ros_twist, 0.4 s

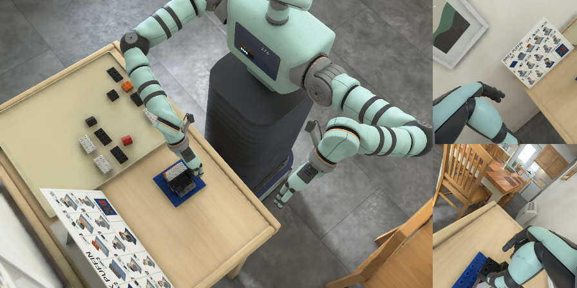R 442 100 953, -6 0 -100, 11 99 0, 28, tips 12 11 104, 12 67 106, 6 36 62. L 399 395 1253, 0 0 -100, -100 0 0, 81, tips 13 10 103, 18 -89 104, 3 -90 105. Base. Camera 876 514 2324, -36 -28 -89, -72 69 7

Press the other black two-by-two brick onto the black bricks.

right_twist: {linear: {x: 0.040, y: 0.046, z: -0.019}, angular: {x: -0.02, y: -0.13, z: 0.05}}
right_gripper: {position: 0.028}
right_thumb: {thumb_x: 0.000, thumb_y: 0.000, thumb_z: 0.000}
right_index: {index_x: 0.000, index_y: 0.000, index_z: 0.000}
right_middle: {middle_x: 0.000, middle_y: 0.000, middle_z: 0.000}
left_twist: {linear: {x: 0.000, y: 0.000, z: 0.000}, angular: {x: 0.00, y: 0.00, z: 0.00}}
left_gripper: {position: 0.081}
left_thumb: {thumb_x: 0.000, thumb_y: 0.000, thumb_z: 0.000}
left_index: {index_x: 0.000, index_y: 0.000, index_z: 0.000}
left_middle: {middle_x: 0.000, middle_y: 0.000, middle_z: 0.000}
cmd_vel: {linear: {x: 0.000, y: 0.000}, angular: {z: 0.000}}
